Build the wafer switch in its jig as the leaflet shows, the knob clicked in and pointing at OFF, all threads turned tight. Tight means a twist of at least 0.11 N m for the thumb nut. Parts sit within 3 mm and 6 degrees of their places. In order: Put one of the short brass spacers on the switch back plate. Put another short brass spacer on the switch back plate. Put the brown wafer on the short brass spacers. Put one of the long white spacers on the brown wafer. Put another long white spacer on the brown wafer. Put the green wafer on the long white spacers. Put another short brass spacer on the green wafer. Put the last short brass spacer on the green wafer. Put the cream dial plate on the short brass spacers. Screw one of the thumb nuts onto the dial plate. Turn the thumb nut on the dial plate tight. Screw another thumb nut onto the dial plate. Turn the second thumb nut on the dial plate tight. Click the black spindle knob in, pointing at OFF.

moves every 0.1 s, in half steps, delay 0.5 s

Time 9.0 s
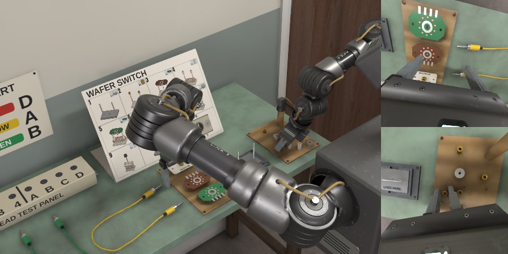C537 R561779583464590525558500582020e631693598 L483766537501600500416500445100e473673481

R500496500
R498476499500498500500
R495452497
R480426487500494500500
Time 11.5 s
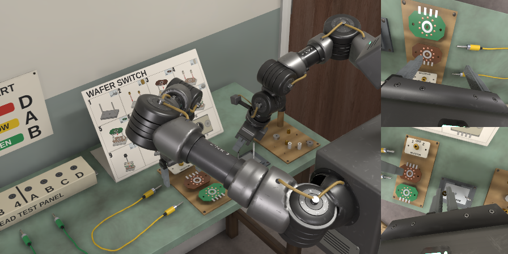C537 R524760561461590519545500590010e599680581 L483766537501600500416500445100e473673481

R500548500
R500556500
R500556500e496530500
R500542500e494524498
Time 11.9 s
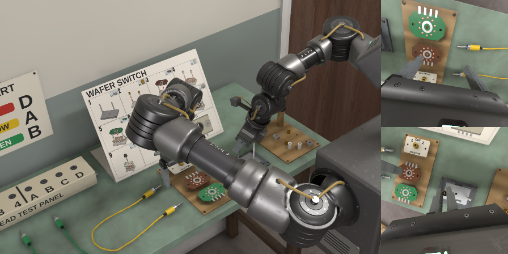C537 R524762561461590519544500590010e598681581 L483766537501600500416500445100e473673481

R502528501
R501514498
hold
R500500500
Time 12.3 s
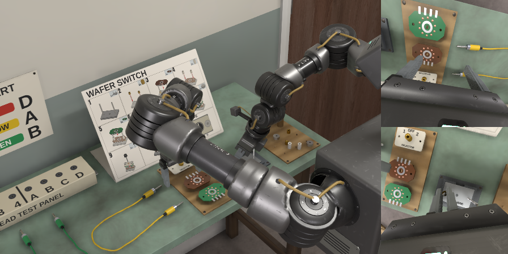C537 R524770561461590519545500590010e598687582 L483766537500600500416500445100e473673481

hold
hold
hold
R500500500500500500509
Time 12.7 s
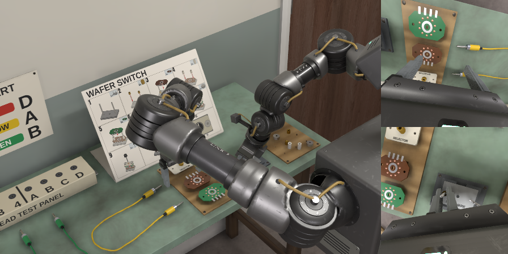C537 R524777561461590519545500590010e597691582 L483766537500600500416500445100e473673481

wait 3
R503496499
R510476495
R523452491
R537426490500502500500
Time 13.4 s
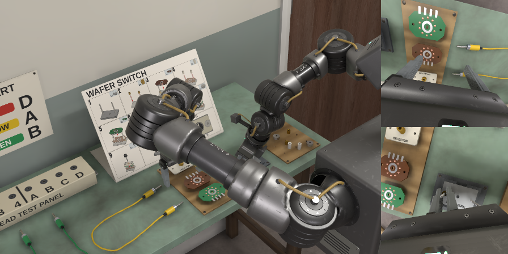C537 R524777561461590519545500590010e597691582 L483766537501600500416500445100e473673481

R552416497500506500500
R564432527500510500500
R577458558501512498500
R580482582499514497500
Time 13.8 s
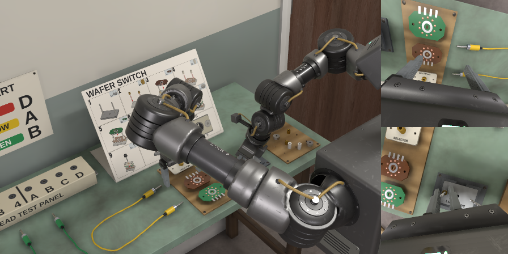C537 R524776561461590519544500590019e597690582 L483766537501600500416500445100e473673481

R581496589498516499500e593490543
R578506590500516500500e595502541
R576510589500516500500e595508537
R574518588500516500500
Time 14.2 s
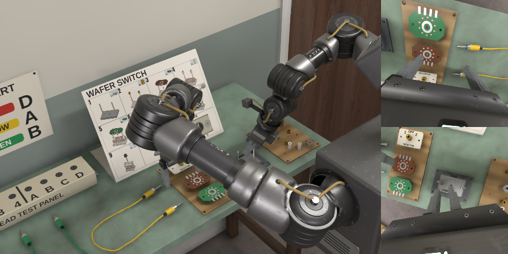C537 R534761561461590521547500588019e604680585 L483766537501600500416501445100e473673481

R573526590500516500500
R571536590500514500500
R563544583500512500500
R547548561500508500500
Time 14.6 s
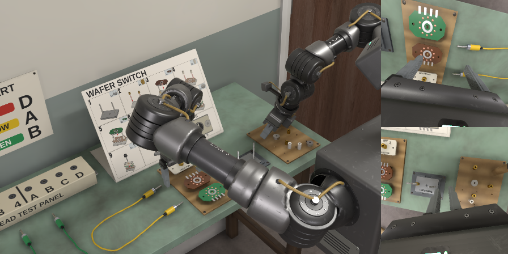C537 R549759578464590524556500583019e622678593 L483766537501600500416500445100e473673481

R530544535
R512528515
hold
hold
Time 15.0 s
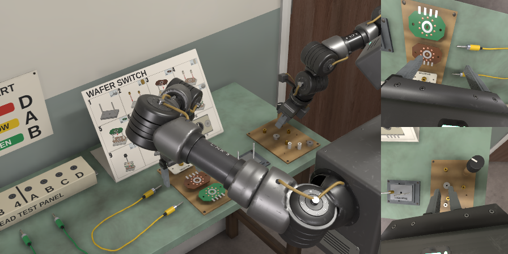C537 R562763593466590528563500577019e640683599 L483766537501600500416500445100e473673481

hold
hold
hold
R498498499
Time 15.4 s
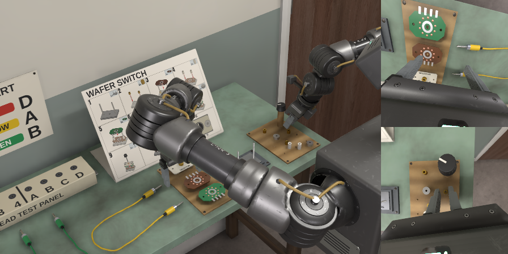C537 R571772604467590529567501574019e648690601 L483766537500600500416500445100e473673481

hold
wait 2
R498514499
R498526499503502499500
R500536500
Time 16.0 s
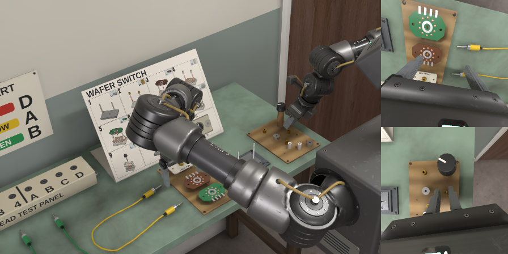C537 R571772604467590529567500574019e648690601 L483766537500600500416500445100e473673481

R499530502
R502520501
hold
hold
R500500500500500500488
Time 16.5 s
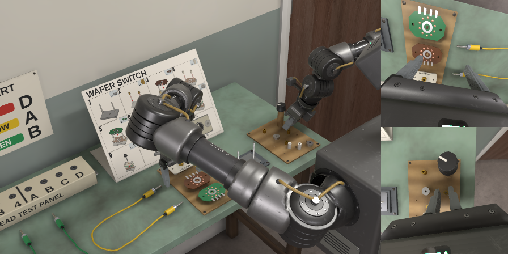C537 R570775604467590529567500574019e647691601 L483766537500600500416500445100e473673481

R500500500
hold
hold
hold
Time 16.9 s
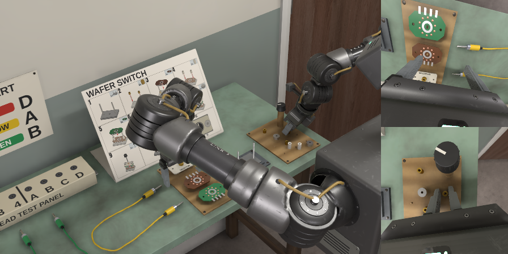C537 R570779604468590530568499574019e647694601 L483766537500600500416500445100e473673481

hold
R498496499 L502500501
R496478495500498500506e494478498 L511506509
R489456488 L523514517
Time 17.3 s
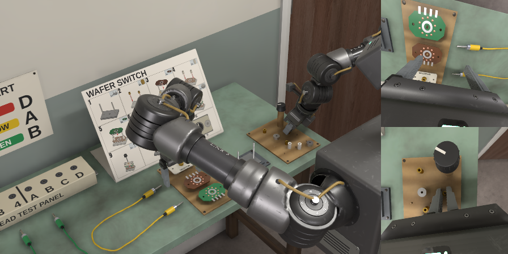C537 R570779604468590530567499574011e647694601 L483766537501600500416500445100e473673481

R470440469500494500500 L536524525
R450436449500492500500 L544530531
R433444434500488500500 L541528529
R426454427500488500500 L531520522
R425466424498490499500 L514510511
R424470423500490500500e407472467
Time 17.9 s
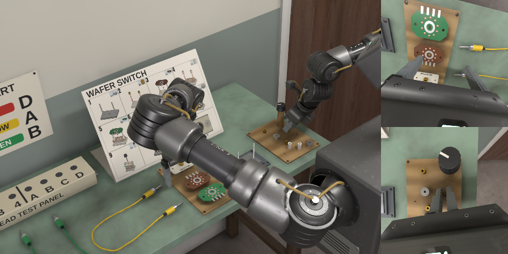C537 R569775603467590530567499574010e646691601 L485767539500600500416500445100e474674483

R422478422500488500500e409476463
R425486424500488500500e416480461
R440494438e432490466
R457498456499496502500e451496473
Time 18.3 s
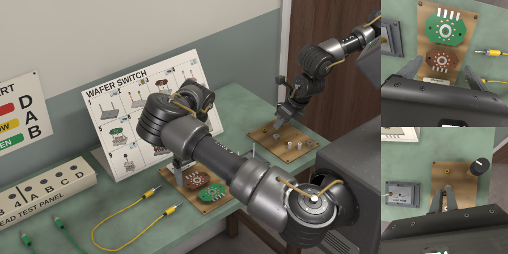C537 R560765594466590528563499578011e634683598 L492772544500600500416500445100e478678490

R476500478e474500486
R492500490e489506495
Re499506502
hold
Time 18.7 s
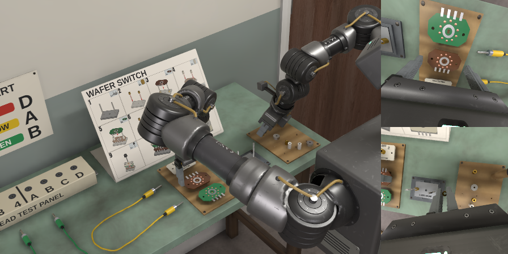C537 R545760578464590525556499583011e616679591 L493773545500600500417500445100e478678490

hold
hold
hold
hold
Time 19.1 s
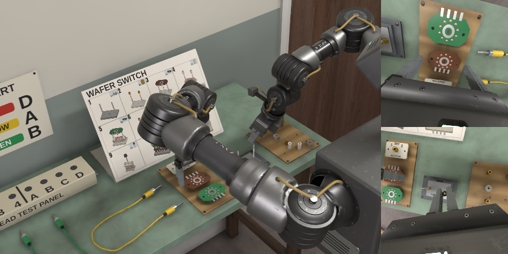C537 R537759571463590524554500584011e609678587 L493773545501600500416500445100e478678490

hold
R502500501
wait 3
R500506500 L503510499
R500510500 L503522499
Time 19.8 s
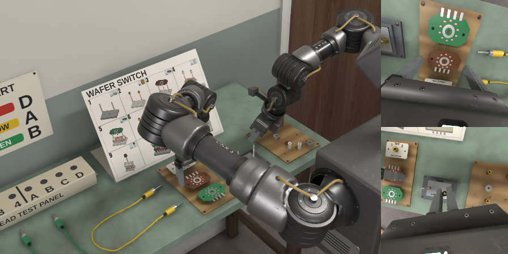C537 R537759571463590524554500584011e609679588 L493773545501600500416500445100e478678490

R500516500 L503530499
R500520500 L499526502
R500534500 L500516500
R500546500 L500506500501500503480
R500556500
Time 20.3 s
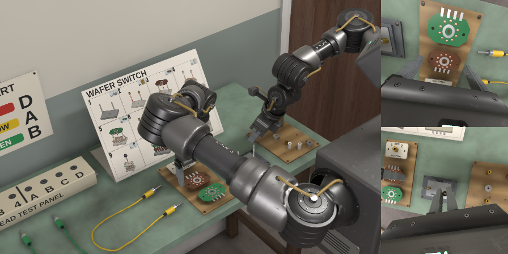C537 R537760571463590524554500584011e610679588 L493773545500600500416500445100e478679490

R500556500 L500500500500500500500
R502548501
R501534498
R500516500
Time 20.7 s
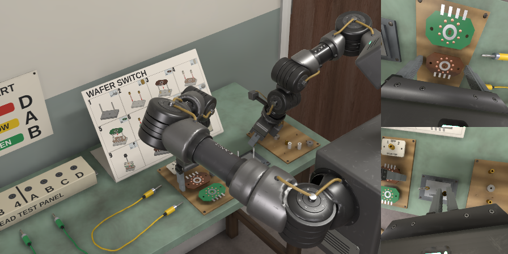C537 R537763571463590524554500584011e609682588 L493778545501600500416500445100e478682491

hold
hold
hold
R500498500501500498510
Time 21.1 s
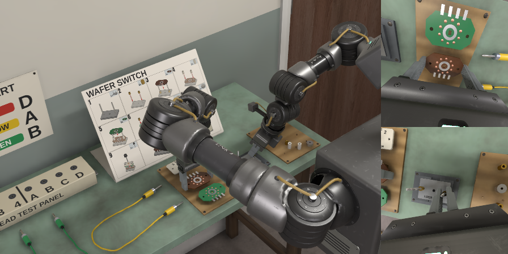C537 R537775571463590524554500584011e608690589 L493778545500600500416500445083e478682491

R500498500501500498509
hold
hold
hold
hold
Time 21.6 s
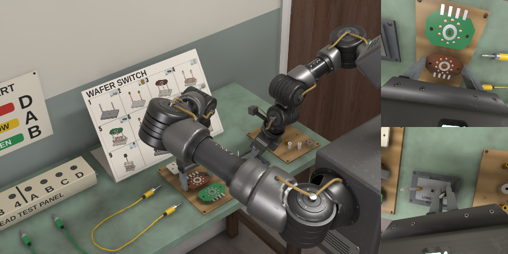C537 R537777571463590524554500584011e608692589 L493778545500600500416500445083e478682491

R505490496 L500486500
R513472491 L500464500
R528452489e517454504 L507444504500522500500
R546438491500502500500 L517438506500560500500
R566446504500504500500 L527442513500592500500e530442512
R584468521498508499500 L533448519500608500500
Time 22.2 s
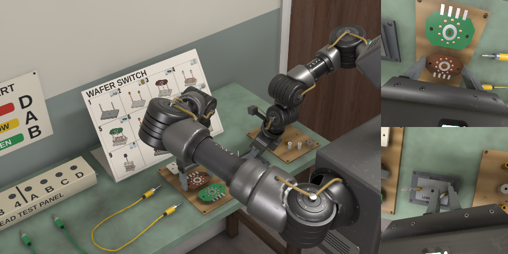C537 R537777571463590524554499584020e607692589 L493778545500600500416500445083e478682491

R595494537498508499500 L540456523499610502500
R598508544498508499500 L546462525500612500500
R595516544499508497500 L549468527500612500500e547458523
R592524542499508497500 L549474527500612500500e550460525
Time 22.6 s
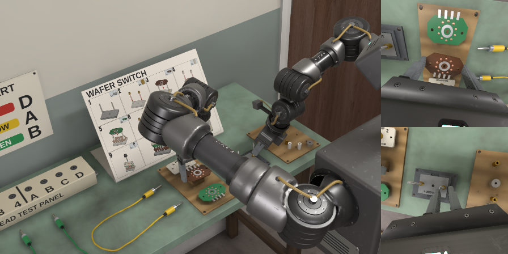C537 R542769569463590525554499584020e610685589 L494770545500600500409500459083e479676491

R574530536499506497500 L551478528500612500500e554464527
R555534526498504499500 L553482529500612500500e554470527
R529526514 L554488530500612500500e557474527
R511514505 L553492529502612501500e549488527
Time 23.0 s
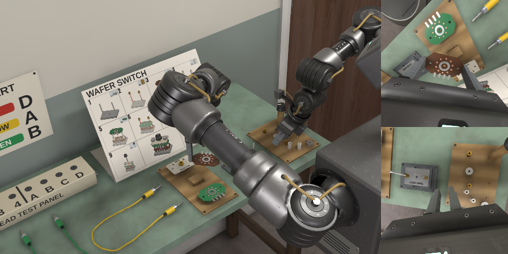C537 R559765575465590526559500581020e625682595 L502761549500600500405500532083e486666494

L554498527501612498500e547496527
L555502528501612498500e548498528
R500498500 L553510529500612500500e545506529
L551522528502610501500e540518530
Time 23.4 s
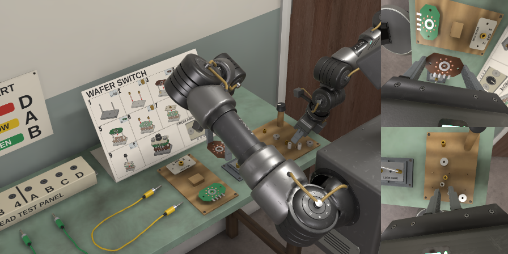C537 R574771582467591527562500578020e641686600 L512756555500600500453500588083e497659500

L542530524500592500500e527532529
L528534516500562500500e515534524
L516528508501530498500e505528515
L506516502e498514506
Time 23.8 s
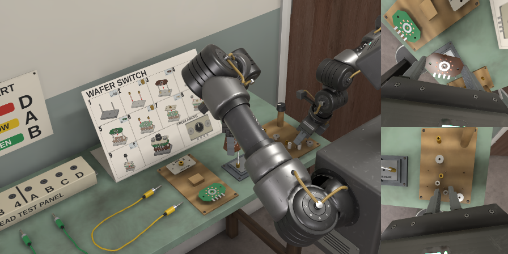C537 R576772583467591526562500578020e643688600 L522755560500600500527500596083e507657505

L502504501500502500500e499506502
hold
hold
hold
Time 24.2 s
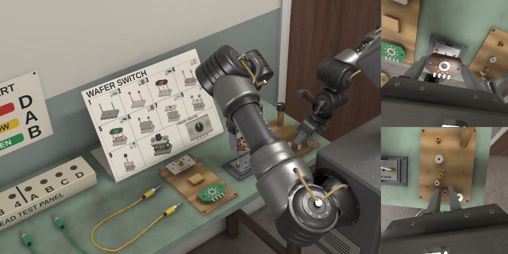C537 R576772583467591526562500578020e643688600 L531760565500600499578500563083e513662511

R500512500 L498504499502502501500
R500522500 L498510499
R500528500 L498520499
R499524502 L500530500
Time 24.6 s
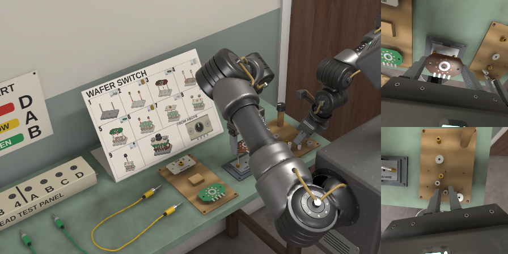C537 R576772583467591526562500578020e643688600 L532763566500600500581500559083e513664512

R500516500 L500546500e492540512
R500506500500500500488 L500554500e489554514
L501552498e492546512
L500538500500500500500e497530508
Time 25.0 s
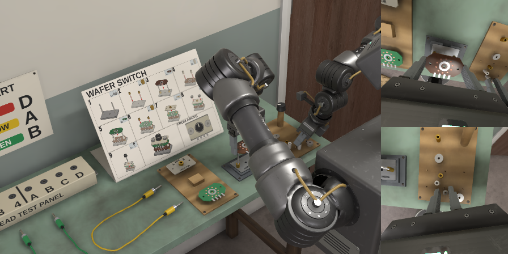C537 R576774583467591526562500578020e643690600 L532763566500600500581500558083e513664512

L500520500
L501506498
hold
hold
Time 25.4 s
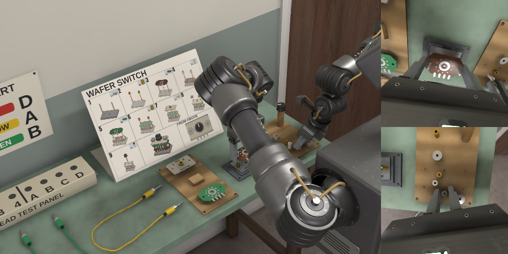C537 R576778583467591526562500578020e642692601 L532772566500600500581500558083e511671514

hold
hold
hold
L500500500500500500517
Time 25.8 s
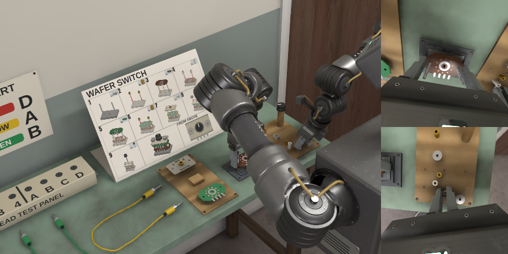C537 R576778583467591526562500578011e642692601 L532777566500600500581500558083e511675515

hold
hold
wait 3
L500486500
L500464500
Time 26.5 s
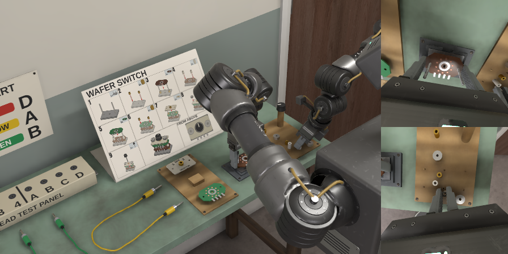C537 R576778583467591526562500578011e642692601 L532777565500600500581500558087e511675515

L500434500
L498410499
R498486499 L485410486505500503500
R495466497 L459436460511500509500
R480442490500498500500 L439470435517500514500
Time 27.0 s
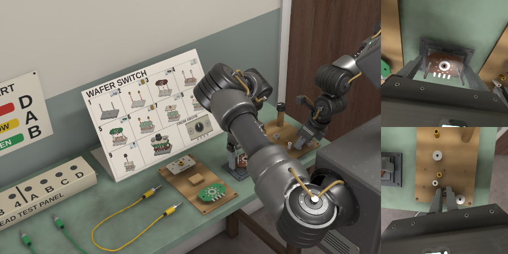C537 R576778583467591526562500578011e642692601 L532776565500600500581500558100e511675515

R455428481500494500500e462436485 L425494421520500513500e419464429
R430430472501490498500 L422508417522500514500
R414442464500488500500 L423514420522500514500
R405460459500490500500 L426518422521500516500
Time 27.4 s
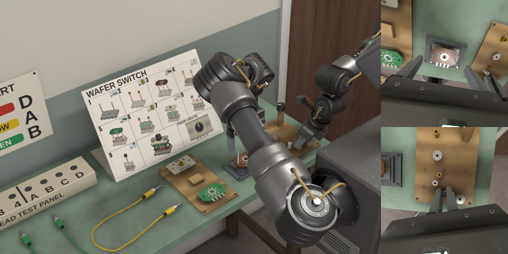C537 R576777583467591526562500578011e642692601 L531761565499600501581500558100e510665511

R400470460500490500500 L425520421521500516500
R398480459500490500500 L425522421519500515500e425530431
R395486457499488502500 L425522421519500515500e421538423
R396494455499488502500 L435522430514500511500e426548427
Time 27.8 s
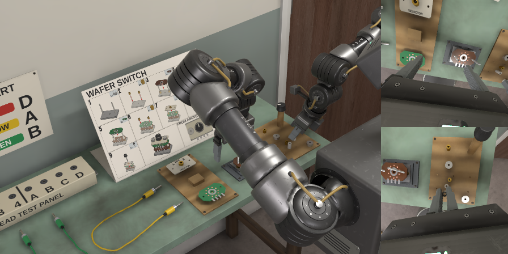C537 R570767581466591526560500580011e636681598 L520758553491599512581500558100e495657497

R398500456502488501500 L450520444507500507500e443544440
R410502462502492501500 L470514465e461530456
R433504471 L486506484
R459504483499498502500
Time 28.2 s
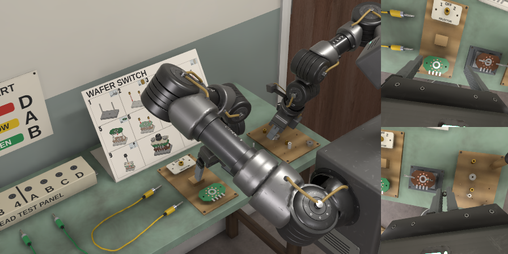C537 R549758572465591523553499585011e619677592 L503762536480594528581500558100e481659484

R481502493
hold
hold
hold
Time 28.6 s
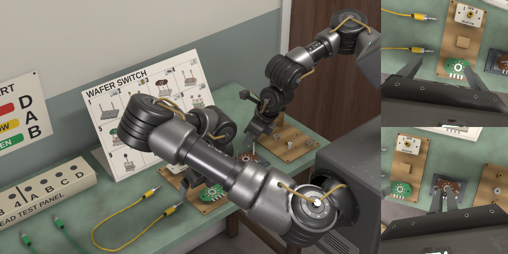C537 R532758564463591520547499588011e602678583 L493765525475591535581500558100e469667471

R502506501
R502512501
R502520501
R500526500
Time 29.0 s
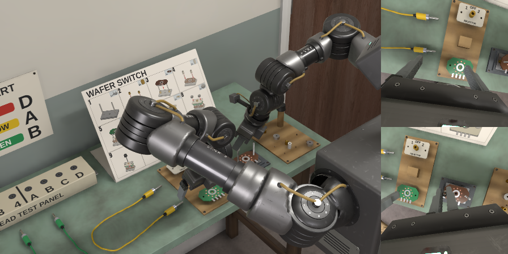C537 R524759561463591520546500589011e598679580 L492765524475591534581500558100e469667471

R500540500
R500552500
R502550501e493528500
R500536500
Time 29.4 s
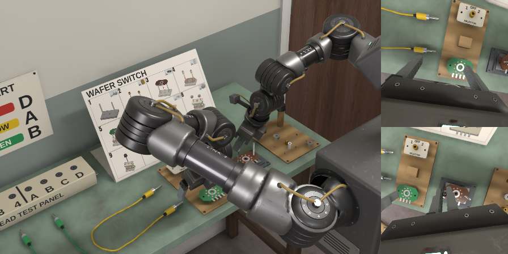C537 R524760561463591520546500589011e598680580 L492765524475591534581500558100e469667471

R501518498
hold
hold
hold
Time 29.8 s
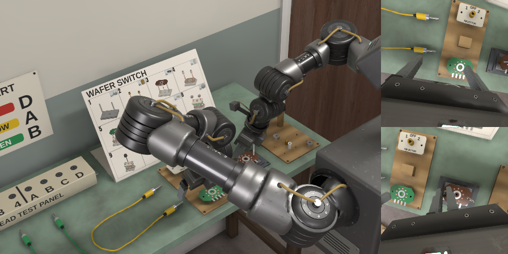C537 R524767561463591520546500589011e597685581 L492765524475591534581500558100e469667471

R500500500500500500510
R500500500500500500509
hold
hold
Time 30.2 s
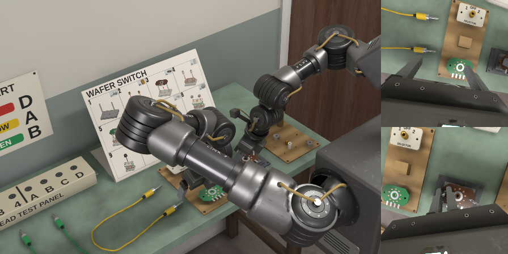C537 R524772561462591520546500589011e596687581 L492765524475591534581500558100e469667471

R506488499
R513468494
R525444490
R538424489
R557434503500504500500
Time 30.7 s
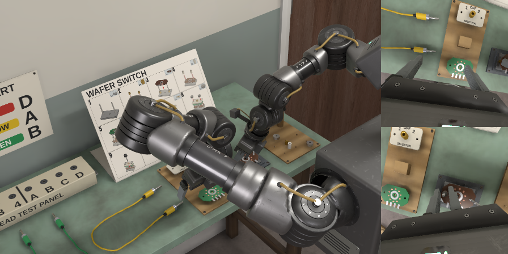C537 R524772561462591520546500589020e596688581 L492765524475591534581500558100e469667471

R577466528500508500500
R589500550500512500500
R592516561500512500500
R591526563500512500500
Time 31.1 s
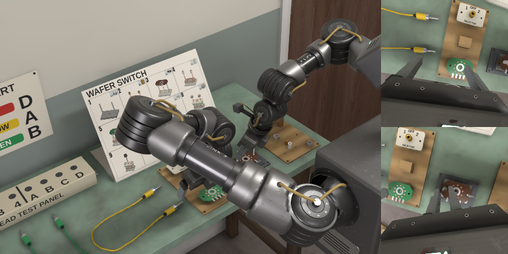C537 R527765560462591520546500589020e598683581 L492766524475591534581500558100e469667471

R587530560500510500500e584520539
R585538559501512498500e583524537
R582540557501512498500e582528531
R570544550e572534525
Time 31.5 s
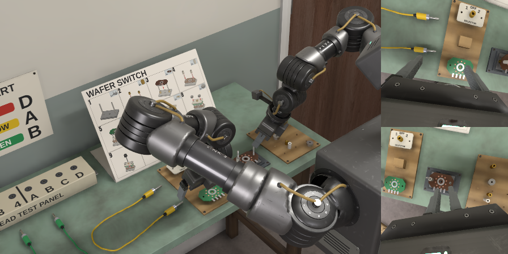C537 R542759566463590522551500586020e609677587 L492765524475591534581500558100e469667471

R548540536500504500500
R528530520
R512514508
hold
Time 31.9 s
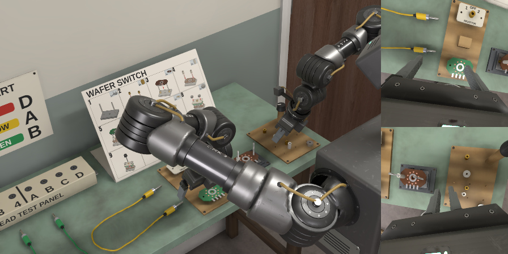C537 R559765578465590525558500582020e626681595 L492765524475591534581500558100e469667471

hold
hold
R498510499
R498520499
